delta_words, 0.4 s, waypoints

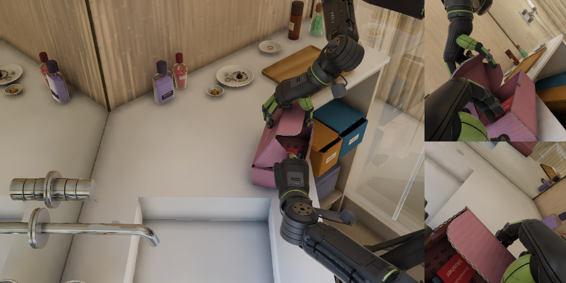R 187 721 844, 2 100 2, -100 2 8, 70, tips 15 4 124, 24 90 125, 6 89 125, -10 41 60, -21 40 56. L 191 790 719, 2 79 61, -7 61 -79, 27, tips 15 -26 124, 23 -67 126, 6 -68 125, -10 -40 66, -21 -39 60. Base. Camera 1715, 0 68 73, 100 0 0

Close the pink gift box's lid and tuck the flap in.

R down 6 tipright 1 close 4t499503500i500499500m500500500r500500504l500500502 L left 1 down 6 tipaway 0 close 1t500500500i501501500m500501500r499500500l501500500 B500500500
